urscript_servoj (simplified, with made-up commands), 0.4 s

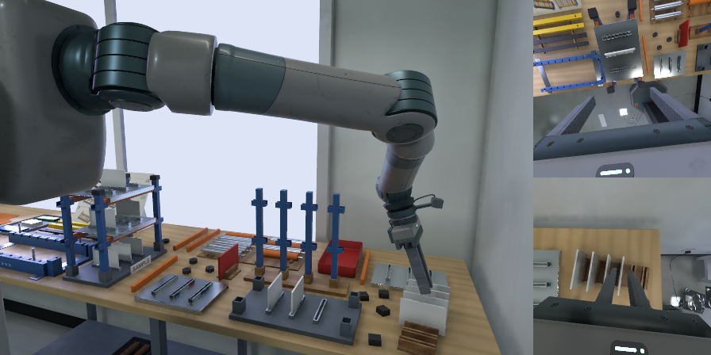R joints 77 65 -112 74 -107 64 118, 540 -696 926, -6 -34 -94, -99 16 0, 25. L joints -28 133 31 117 -58 70 -137, 497 341 1311, 0 0 -100, 0 -100 0, 128. Torso joints 900. Base. Camera -381 -622 1342, 92 35 -17, 35 -94 0
right: servoj([1.3450, 1.1401, -1.9547, 1.2907, -1.8681, 1.1167, 2.0637])
right: rq_move(204)
left: servoj([-0.4949, 2.3141, 0.5399, 2.0436, -1.0162, 1.2246, -2.3856])
left: rq_move(0)
set_torso([0.900])
set_base([0.000, 0.000, 0.0000])

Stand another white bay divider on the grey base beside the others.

right: servoj([1.2685, 1.0714, -1.9845, 1.1846, -1.8368, 1.0209, 2.0678])
left: servoj([-0.4947, 2.3147, 0.5405, 2.0419, -1.0149, 1.2260, -2.3868])
set_base([0.000, 0.000, 0.0001])
